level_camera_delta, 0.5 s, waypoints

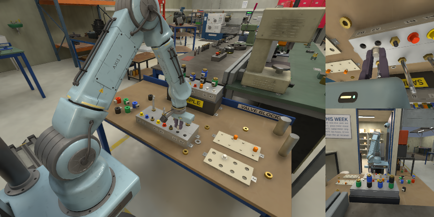R 73 474 569, 0 100 0, -81 0 59, 14. Base. Camera 572, 0 55 84, 100 0 0

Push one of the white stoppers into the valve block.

R498510502500500500486 B500500500
